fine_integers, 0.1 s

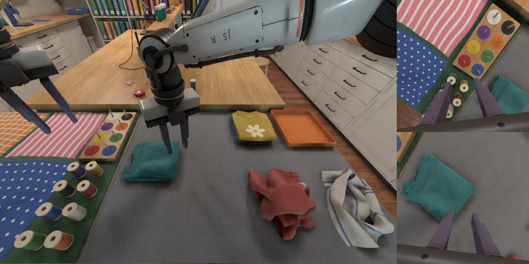R 429 63 914, -1 1 -100, 44 -90 -1, 38. L 438 363 1000, 0 0 -100, 67 -74 0, 49. Base. Head 0 46. Camera 151 0 1258, 70 0 -72, 0 -100 0
42886,6328,91376,-30538,-7100,65,3843,43768,36290,99953,-29307,-11309,-5,4908,0,0,0,-9,7982

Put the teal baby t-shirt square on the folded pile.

42986,6327,90976,-30977,-4817,57,3843,43268,36490,100053,-29001,-12072,-5,4917,13,0,0,-9,8002
